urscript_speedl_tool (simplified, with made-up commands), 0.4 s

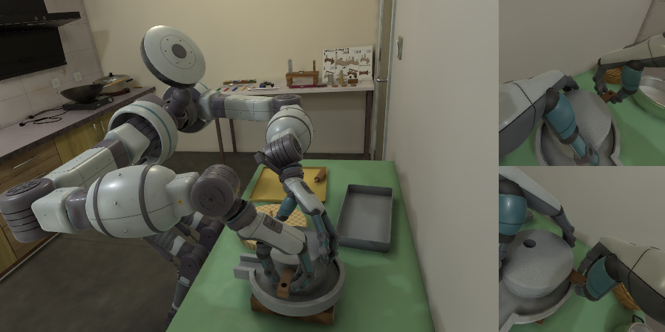R 22 529 557, 0 100 0, 96 0 -27, 24, tips 20 36 153, 29 80 154, 5 80 155. L 53 531 656, -36 82 -44, -77 1 64, 119, tips 21 27 144, 29 -141 146, 4 -140 149. Camera 678, -4 42 91, 99 10 0

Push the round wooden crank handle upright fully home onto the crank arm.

right: speedl(in_tool([-0.026, -0.007, -0.127, 0.00, 0.00, 0.00]), a=5)
right: rq_move(175)
right: set_thumb([0.002, -0.014, 0.000])
right: set_index([0.000, 0.015, 0.000])
right: set_middle([0.000, 0.014, 0.000])
left: speedl(in_tool([-0.037, 0.037, -0.093, 0.00, -0.07, -0.04]), a=5)
left: rq_move(0)
left: set_thumb([0.002, 0.011, -0.005])
left: set_index([0.003, -0.003, -0.002])
left: set_middle([0.005, -0.002, -0.003])
